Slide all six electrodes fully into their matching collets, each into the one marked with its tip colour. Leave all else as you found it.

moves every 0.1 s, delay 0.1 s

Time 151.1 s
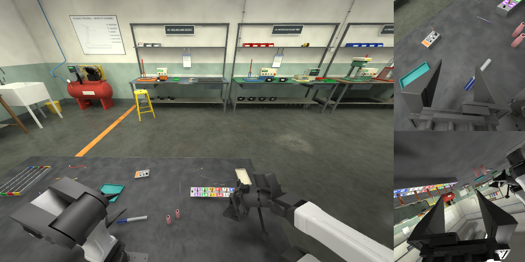C532 R531643325421553531447467422075 L417641332543556571566534433075 E504532

hold
E498510
E493534
E488561
E486575
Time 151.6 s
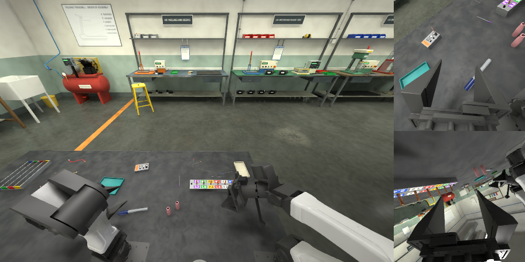C535 R530643325421553531447467422075 L416641332543556571566534433075 E503539

E487567
hold
hold
hold
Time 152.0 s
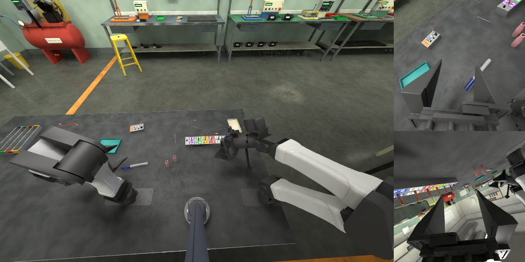C551 R524635329420553527451467419075 L410634331540556573569534436075 E500552

hold
hold
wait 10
R505499507500503496460 L500501501500505505460
R510497513499506493460 L501503501500509511460
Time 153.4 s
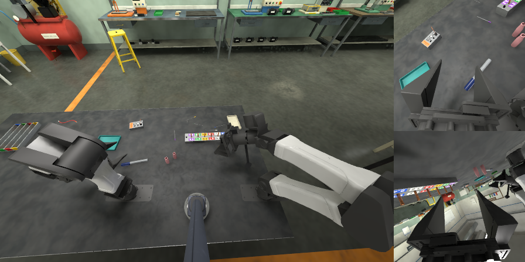C552 R523635329420553527451467419067 L409633331539556573569534436069 E500552

R518494520498511488460 L504505502500515515460
R524491526498514483500 L506506503500520519479
R530489527498516480500 L507507503500523520500
R536491523496517478500 L508507502500524520500
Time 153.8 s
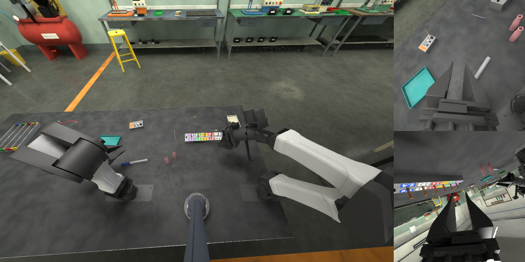C552 R527632335428561533441472425027 L412634332544560567554541427026 E500552

R541494519495517476500 L508508501500524520500
R544495514493517475500 L508508501500524520500
R545494510493516475500 L508508501501524520500
R544493507493515475500 L508507502502524520500
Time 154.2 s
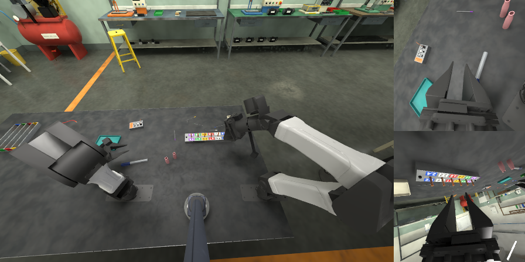C552 R536628342447574541426482436027 L417636332550566556530547417026 E500552

R541493503494513477500 L506507502503524519500
R537494501494511480500 L505507503503524519500
R531496499495508483500 L504507503504524519500
R525497498495506487500 L504506504504524519500
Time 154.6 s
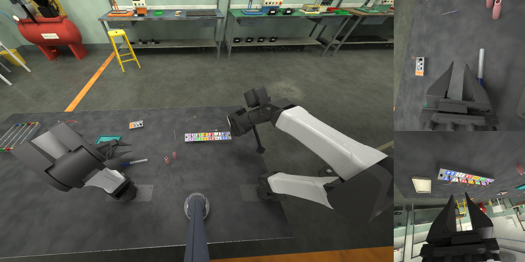C552 R545626343465584542417493445027 L420637333552572546503552415026 E500552

L504505504505524519500
L504504505505524519500
L503503505506524519500
L503503505507524518500
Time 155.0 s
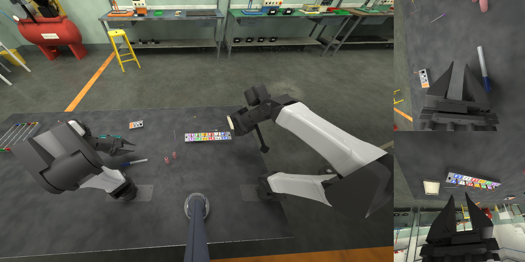C552 R548626342471587540415496447027 L424639334552578536476554419026 E500552

L503502506508524518500
L503502506508524518500
L504501508509524518500
R504497503 L503500509510524517500
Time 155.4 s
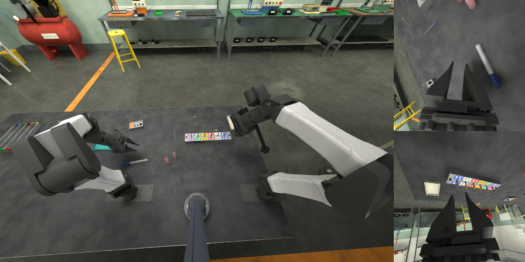C552 R548626342471587540415496447027 L427639335549582529452553430026 E500552

L504499510510524517500
L505498511511524516500
L506497512511524516500
L507496513512523516500
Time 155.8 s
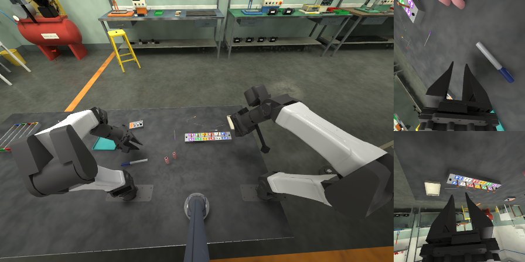C552 R548626342471587540415496447027 L431639336546586524432551448026 E500552

L507495514513523516500
L507494514513523515500
L508493515514523515500
L509493515514523514500
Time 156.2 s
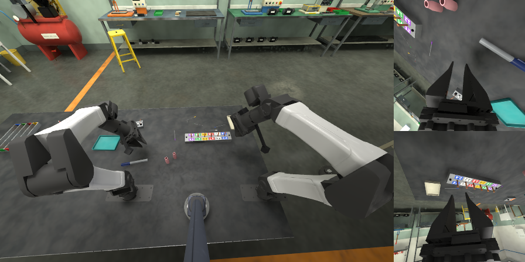C552 R548626342471587540415496447027 L435639338541588522417546470026 E500552

L511492516514523514500
L512491516515523513500
L513489516516523513500
L514488517516523512500
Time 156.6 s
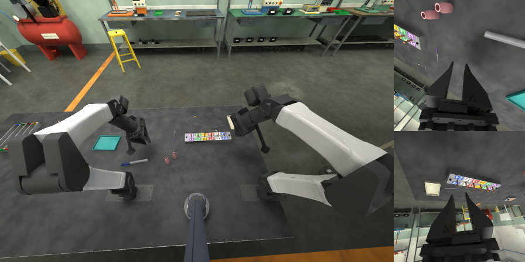C552 R548626342471587540415496447027 L440638340537590522408539495026 E500552

L516487516517523511500
L518486517517523511500
L520485516517523510500
L522484516518523510500
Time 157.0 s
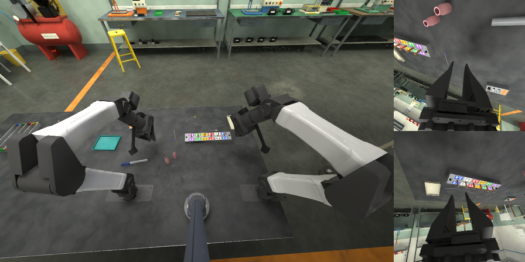C552 R548626342471587540415496447027 L448635343535591524407530523026 E500552

L523482515518523509500
L525481514519523509500
L526480512519523508500
L528478511519523507500
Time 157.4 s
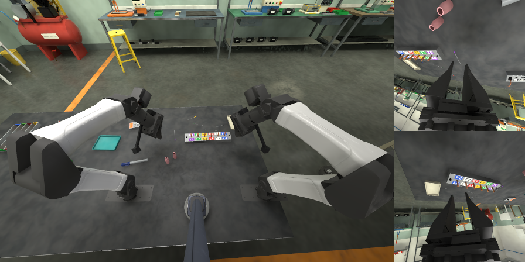C552 R548626342471587540415496447027 L455632344535590527413520545026 E500552

L530477510519522506500
L531476509520522505500
L530476508519521504500
L526477507518518503500
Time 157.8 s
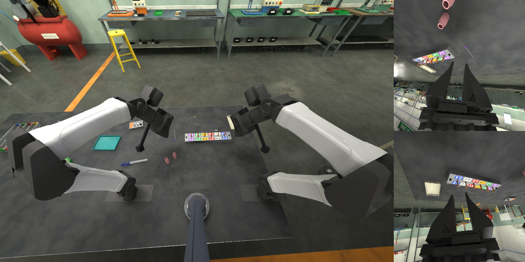C552 R548626342471587540415496447027 L464628343537588531425509565026 E500552

L520479507516514502500
L515481507513510501500
L510484507510507501500
L506486508508504500500
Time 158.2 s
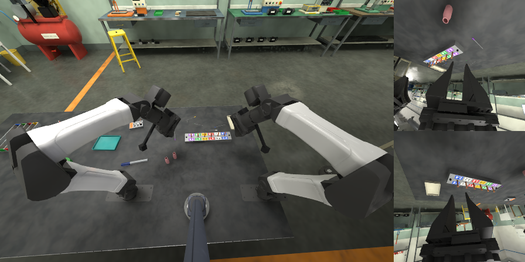C552 R548626342471587540415496447027 L469626343539586534433501575026 E500552

hold
hold
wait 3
R498497500503495499500 L499496507500495500500
R494498499506490500500 L496501509495490502500
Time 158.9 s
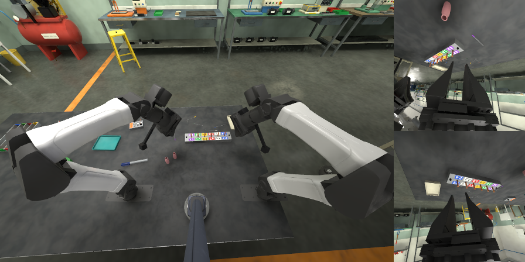C552 R548626342471587540415496447027 L469625344539585535434499575026 E500552

R491497499509483499500 L495505514492483502500
R490497501511478498500 L496508517488478503500
R490498502512475497500 L495510519487475504500
R490498504513473496500 L495510519487473504500
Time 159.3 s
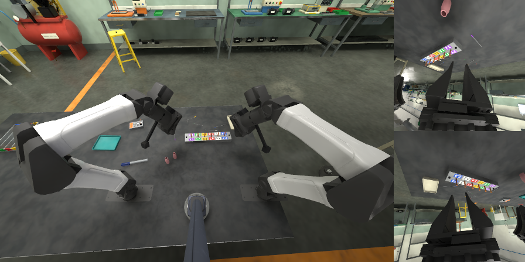C552 R547625342468585541422501437027 L469627347533588533426503567026 E500552

R489498505514472495500 L496510520488473503500
R488497505515471495500 L494511519488472503500
R487496506516471495500 L494512519488472504500
R486496506516471495500 L495513519488471504500
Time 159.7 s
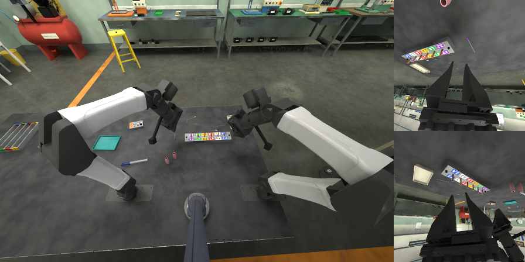C552 R544625343462582542439512422027 L469630353524593529412507548026 E500552

R486495506516472495500 L495514519488471504500
R486495505516472495500 L495516519489471505500
R486495505516474495500 L493518520489471505500
R487495504515476496500 L492520521490471506500
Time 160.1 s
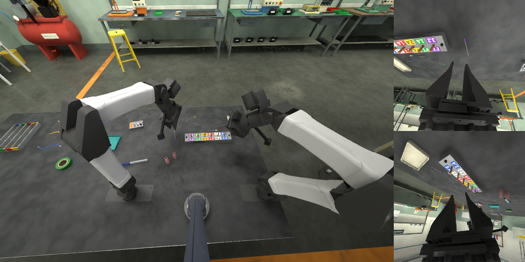C552 R542623344456579543460526412027 L468634359514596524403508524026 E500552

R489495503512480497500 L492521521490471506500
R491496503510484498500 L491523520491471506500
R493497502 L491523518491473506500
L491524515493476506500
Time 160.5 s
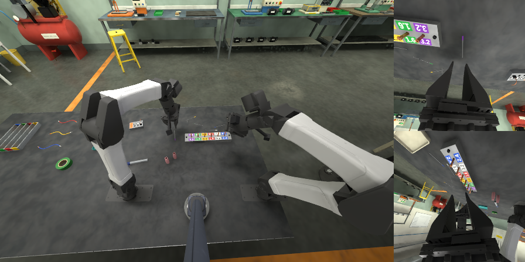C552 R540622345452576544475536410027 L467640365505598517400505500026 E500552

L492525511495482505500
R496500499502496500500 L494525507497487503500
L496519505
L497515504
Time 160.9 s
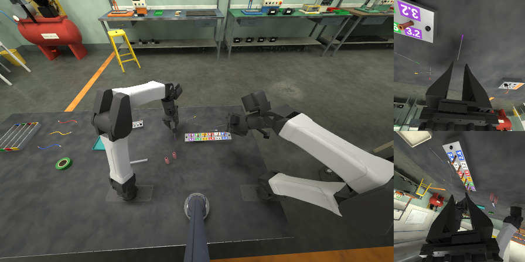C552 R539622345452576544479538410027 L466646368499599512401501484026 E500552

hold
hold
hold
hold
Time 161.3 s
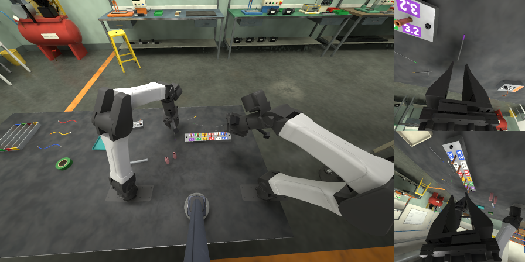C552 R539622345452576544479539410027 L466647369499599513402502482026 E500552

hold
L497517503498500501500
L497525507498501501500
L496535510497502500500
L496541511497503500500
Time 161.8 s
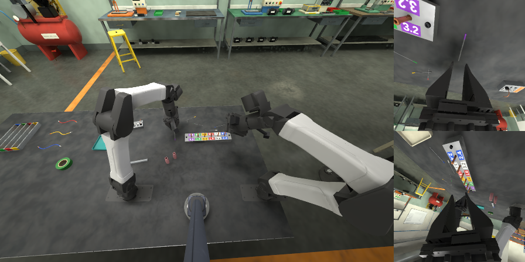C552 R539622345452576544479539410027 L466650370499599513402502482026 E500552

L496541508
L498536505
L500529503
L500523502
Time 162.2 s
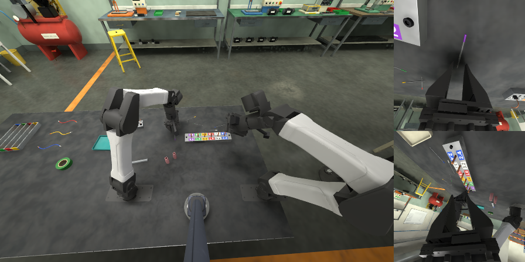C552 R539622345452576544479539410027 L465659372499599511401500484026 E500552

hold
hold
L500519501500500499474
hold
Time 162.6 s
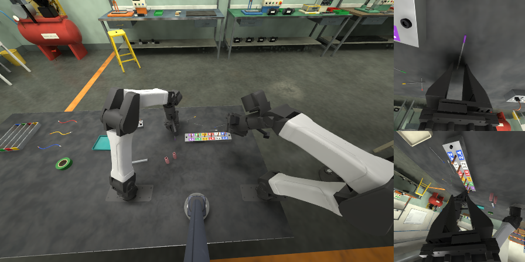C552 R539622345452576544479539410027 L465659372500599511401502484018 E500552

hold
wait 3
R495499499504495500500 L500495501501500500500
R492497500507491500500 L503473502501500498500
R488496500510485498500 L513458499499499496500
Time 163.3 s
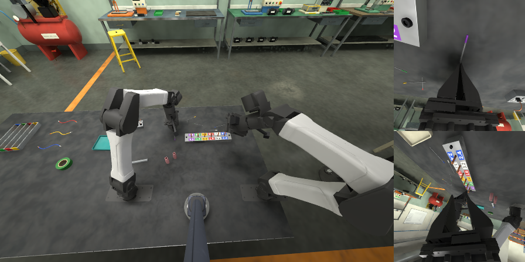C552 R539622345451576544480539410027 L465659372500599511401502484002 E500552

R486495501514480497500 L525448497495497492500
R483495502516476496500 L539447494492494487500
R481494502517474495500 L548457487487492484500
R479493502518474495500 L551471478482490482500
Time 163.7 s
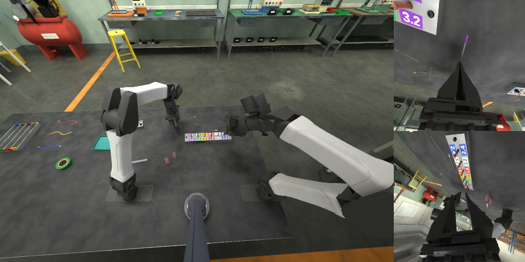C552 R536621345447573544495549413027 L471646375507599512402509482002 E500552

R478492502519473495500 L552483474478489482500
R477492502520473495500 L551490475476489482500
R477492502521473495500 L551491477476488482500
R476492501521474496500 L552489480476488481500
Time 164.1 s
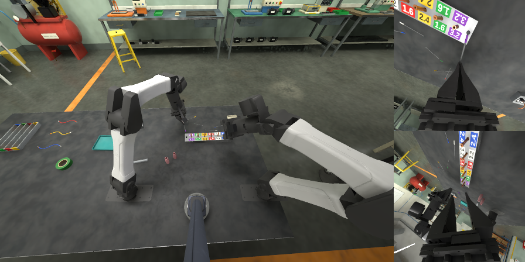C552 R531619346442570542517561422027 L485640370523597499406522473002 E500552

R475494501521474496500 L552488481477488481500
R473501505519477495500 L553489484477489481500
R472508509517480494500 L553491487478489481500
R474513511512486495500 L550492489479490482500
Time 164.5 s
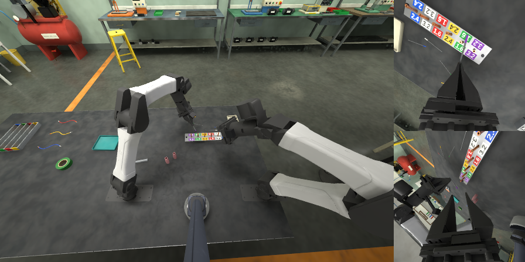C552 R525619346436566540535571439027 L497637366539591485414530460002 E500552

R478516511507492497500 L544492491480491484500
R485511509 L536493494484493487500
R491505507 L528494497488494489500
L520495498
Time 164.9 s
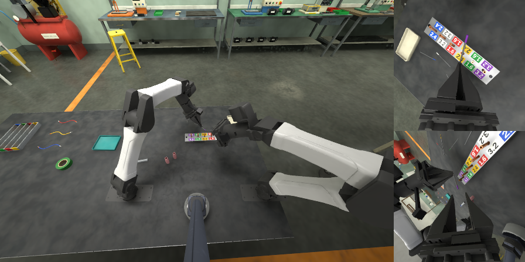C552 R520623348435566537543572446027 L508636363551582474421532448002 E500552

hold
hold
hold
hold
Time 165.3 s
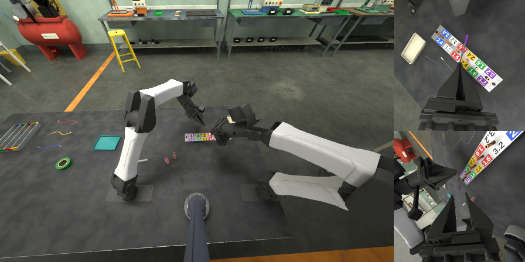C552 R519622349434565539542574447027 L510634363555579472424534445002 E500552

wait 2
R496509502501500500500
R493514504502501501500
R488519506504500502500
R485522508505500503500
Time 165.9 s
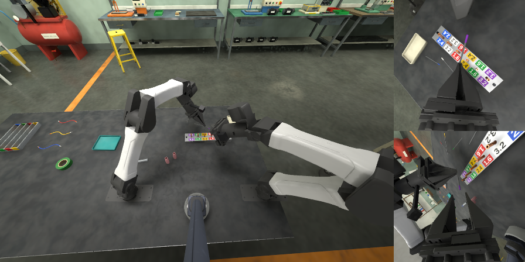C552 R518623349434564539542575448027 L511634363555579472424534445002 E500552

R482520511
R481515514505501503500
R482509514
R486506511
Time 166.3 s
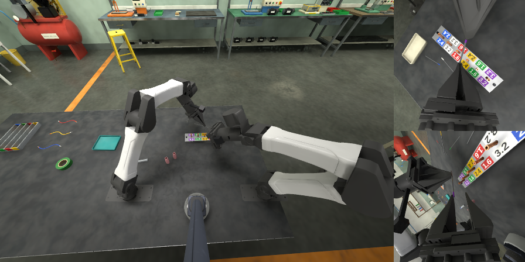C552 R514630351433563540542576450027 L511634363555579472424534445002 E500552

hold
hold
hold
hold
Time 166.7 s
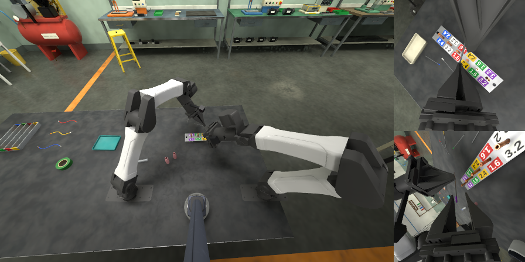C552 R511630353432561542540578452027 L511634363555579472424534445002 E500552

hold
R500504500500501500474
hold
hold
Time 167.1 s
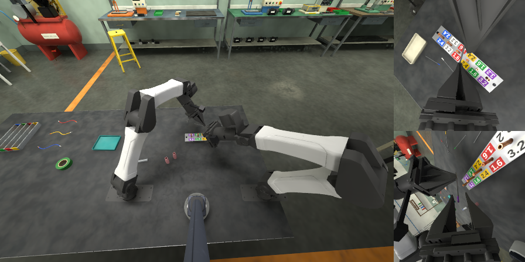C552 R511630353432560542540578452014 L511634363555579472424534445002 E500552

R500505500
hold
hold
L505502499497500499524
hold
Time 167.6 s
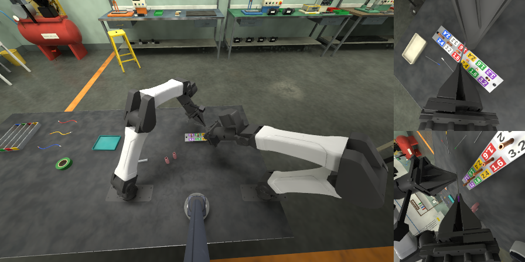C552 R511630354432560542539578452002 L511634363555579472424534445003 E500552

hold
L505503499
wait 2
L500500501
L492495506498500500500
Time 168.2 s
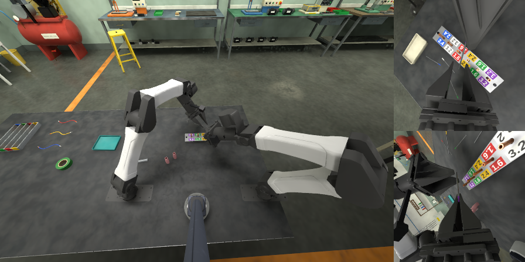C552 R511630354432560542540578452002 L511634363555579472424534445026 E500552

R500499498499501500500 L481486508502501500500
R501488496499503502500 L470474504509505501500
R500483496495507503500 L464470501516508502500
R497485498489511503500 L465468498523511502500
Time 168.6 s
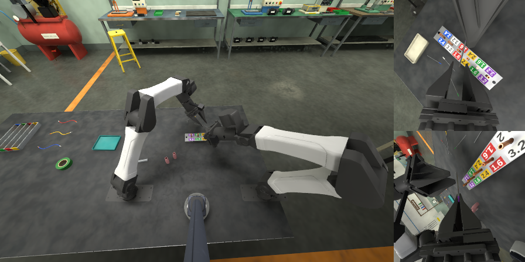C552 R511630353432560542539578451002 L507632365555579473423534446026 E500552

R494485503484515503500 L471467492528515501500
R492488507481518504500 L476473485529518501500
R492496507478520503500 L478485485528519503500
R494501504476521502500 L478494486528518504500
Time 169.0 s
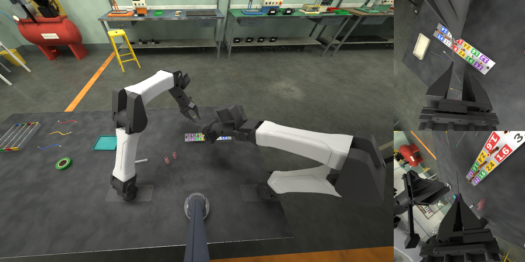C552 R508624355434561543529574439002 L499622362553584485418545463026 E500552

R494502502476522502500 L478497488528518505500
R493500502476523503500 L476496491528517505500
R492499501477523503500 L475493494529517505500
R492500501477523503500 L474493496529517505500
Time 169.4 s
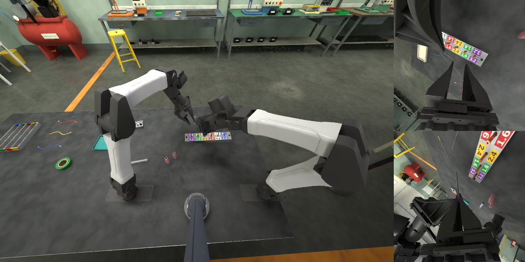C552 R505623357439567541514561422002 L493621357548588495413547486026 E500552

R492501500478524503500 L473494495529516506500
R492501499478524502500 L473497495528516507500
R492501498479524502500 L473498495528516507500
R491501498479525502500 L472499496528516508500
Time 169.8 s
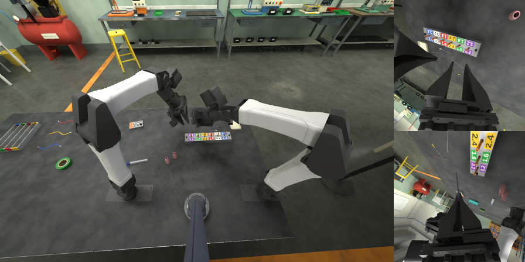C552 R501622359443572540496545411002 L485620354544589509410544508026 E500552

R491501498480525502500 L472500497528516508500
R491502497480526502500 L471500497528515509500
R490503496480526502500 L471500498528515510500
R490503496481526501500 L471500498527514511500
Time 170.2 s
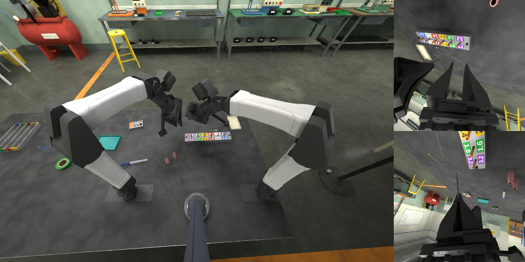C552 R497620360449577538473528408002 L476620350540588525411532531026 E500552

R489502496481526501500 L472501500527514511500
R489503496482527501500 L472502501526513511500
R489504496482527501500 L473502502524512511500
R489507496482528501500 L476502503521510510500
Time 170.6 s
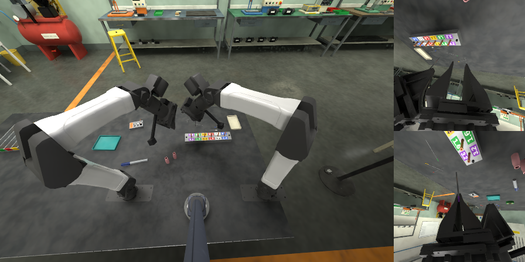C552 R493620360454581537455514412002 L468621348537585538412518545026 E500552

R487510497484526501500 L481501504518508509500
R485515499486524502500 L486500505514506507500
R488516498490520502500 L491500505511505505500
R495514496
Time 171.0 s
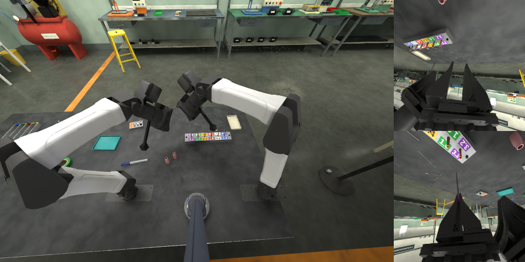C552 R489621361459584535436501423002 L463622348534581547415505552026 E500552

R500509495 L498499504
hold
hold
hold
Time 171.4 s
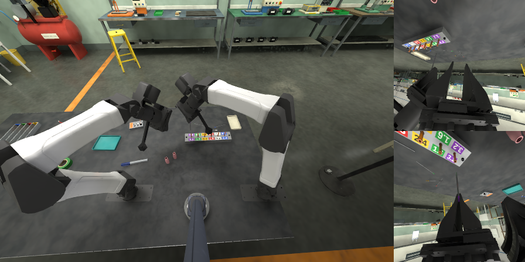C552 R489624360462586535430497429002 L462622349533580550416502554026 E500552

hold
hold
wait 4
R499500499501499502500
R498500499502498503500
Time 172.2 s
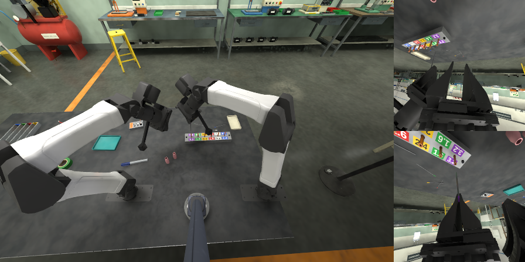C552 R489624360462586535429497429002 L462622349533580550416501554026 E500552

R498503499
R499504499
R498502499
R497499500503498504500
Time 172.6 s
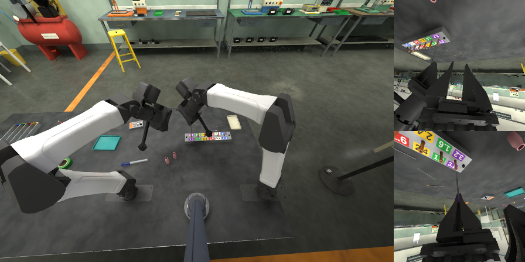C552 R489629359462586534430497429002 L462622349533580550416501554026 E500552

R497496500
hold
hold
hold
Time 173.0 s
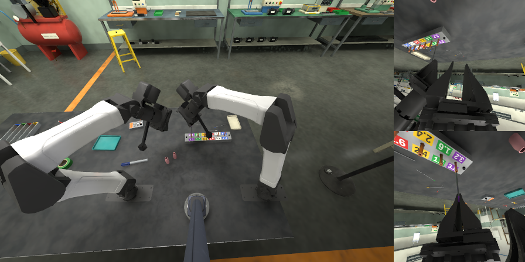C552 R489630359462586534430497429002 L462622349533580550416501554026 E500552

hold
R498492499
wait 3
R499500499500500501500
R499507500498501499500
R499513500497502498500
R499517500496502497500
R498517501
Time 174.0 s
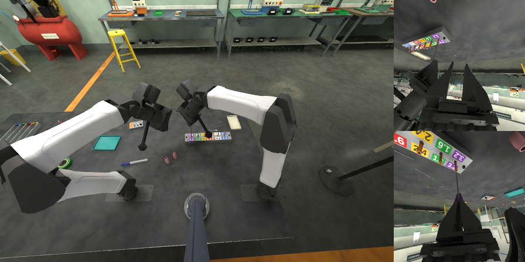C552 R489630360462586534429497429002 L462622349533580550416501554026 E500552

R496514502498501499500
R496509503
R496504503
R496504504
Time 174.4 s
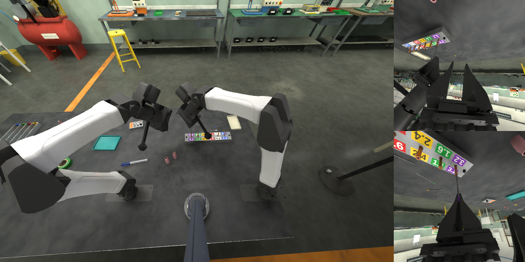C552 R489633360463587533429497430002 L462622349533580550416501554026 E500552

R496504503
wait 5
R496500501501499502509
R497499500502497503500
R498505500501497502500
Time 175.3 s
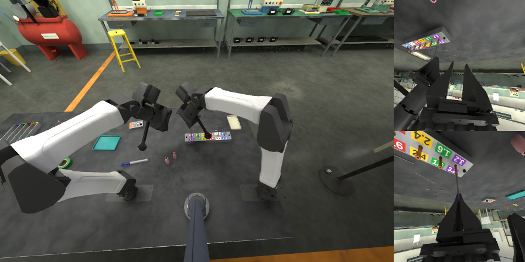C552 R489633360463587533429497429003 L462622349533580550416501554026 E500552

R499514500500497501500
R499520500499497500500
R498524500
R497527500499498500500
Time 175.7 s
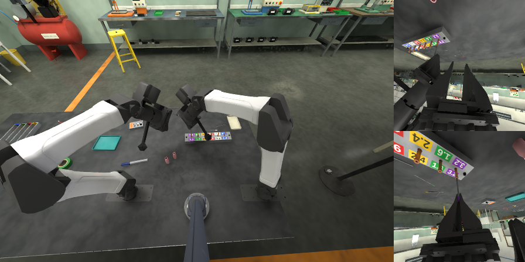C552 R489637360463587533430497428003 L462622349533580550416501554026 E500552

R497528500
R497525500
R497521500
R497516500
